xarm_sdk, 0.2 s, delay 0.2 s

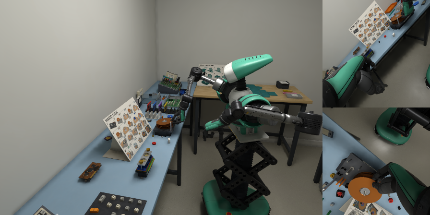R 497 -106 98, 81 -22 -54, -53 10 -84, 0, tips 15 43 124, 24 54 126, 6 52 126, -10 43 56, -22 42 51. L 331 399 221, -1 0 -100, -86 50 1, 38, tips 15 -10 125, 15 -83 126, 6 -43 74, -10 -40 66, -22 -39 59. Base. Camera 591 1297 762, -1 -93 -37, -100 2 -2
right.set_servo_cartesian([497.2, -106.4, 97.6, -122.5, -2.0, -104.0])
right.set_gripper_position(0)
right.move_thumb(15.2, 42.9, 123.7)
right.move_index(24.2, 53.8, 125.6)
right.move_middle(6.2, 52.2, 126.2)
right.move_ring(-9.9, 43.1, 55.5)
right.move_little(-21.7, 41.7, 50.9)
left.set_servo_cartesian([331.2, 399.1, 220.9, 179.4, -0.1, -120.3])
left.set_gripper_position(340)
left.move_thumb(14.9, -10.1, 124.8)
left.move_index(14.7, -83.4, 125.8)
left.move_middle(6.3, -43.5, 74.2)
left.move_ring(-10.0, -40.0, 65.8)
left.move_little(-21.6, -39.3, 59.5)
base.move(0.0, 0.0, 0.0)

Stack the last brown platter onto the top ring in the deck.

right.set_servo_cartesian([496.5, -106.0, 99.2, -122.9, 0.0, -104.0])
right.set_gripper_position(4)
right.move_thumb(15.3, 41.7, 123.7)
right.move_index(24.2, 54.8, 125.6)
right.move_middle(6.2, 53.3, 126.2)
right.move_ring(-10.1, 43.5, 55.3)
right.move_little(-21.3, 41.7, 50.9)
left.set_servo_cartesian([331.3, 398.9, 220.9, 179.4, -0.1, -120.3])
left.set_gripper_position(341)
left.move_thumb(14.9, -10.2, 124.8)
left.move_index(14.7, -83.8, 125.8)
left.move_middle(6.3, -43.5, 73.8)
left.move_ring(-10.1, -40.2, 65.8)
left.move_little(-21.4, -39.3, 59.5)
base.move(0.0, -0.1, 0.0)
